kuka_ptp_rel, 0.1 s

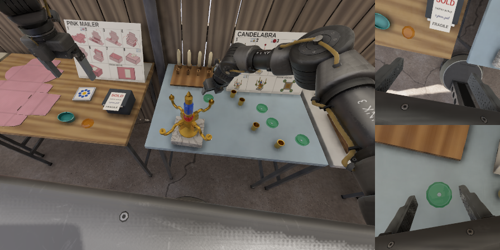R joints 93 1 -128 61 -37 2 -47, 710 -39 70, 39 19 -90, 45 -89 1, 71. L joints -37 134 37 108 -70 29 140, 474 421 314, 0 0 -100, 0 -100 0, 110. Torso joints 712. Base. Camera 119 9 635, 54 7 -84, 12 -99 0

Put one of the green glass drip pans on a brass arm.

R: PTP_REL {A1 -1.86, A2 0.04, A3 1.26, A4 -1.41, A5 -0.27, A6 -0.93, A7 -1.76}
L: PTP_REL {A1 0.09, A2 -0.06, A3 0.01, A4 0.13, A5 -0.03, A6 -0.03, A7 0.07}
